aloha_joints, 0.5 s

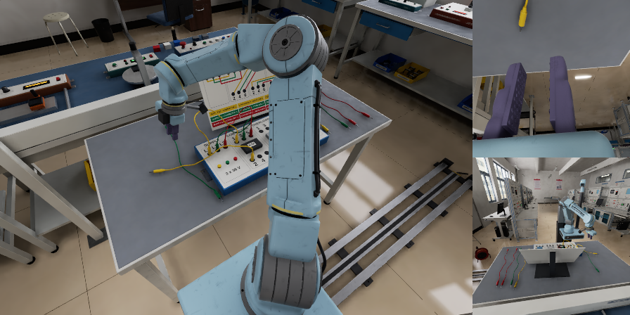R joints 41 43 63 101 -47 69 -89, 549 39 989, -5 23 -97, -99 -17 1, 24. Torso joints 496. Base. Head -32 49. Camera 6 144 1481, 56 -34 -76, -52 -85 0
[0.717, 0.747, 1.101, 1.766, -0.821, 1.207, -1.558, 0.33, 0.496, 0.000, 0.000, 0.000, -0.553, 0.859]

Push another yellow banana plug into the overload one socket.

[0.652, 0.962, 0.992, 1.837, -0.776, 0.771, -1.178, 0.33, 0.497, 0.000, 0.000, 0.000, -0.553, 0.859]
